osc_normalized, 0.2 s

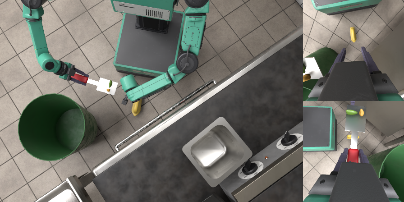R 387 -270 500, 6 57 -82, 99 -11 0, 35. L 395 -13 449, 0 1 -100, 6 100 1, 50. Camera 610 134 1817, -13 -3 -99, -19 98 0

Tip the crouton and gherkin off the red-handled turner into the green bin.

[0.028, -0.055, 0.004, 0.007, 0.003, -0.090, 0.37, 0.037, 0.029, 0.033, 0.054, -0.002, -0.153, -0.26]
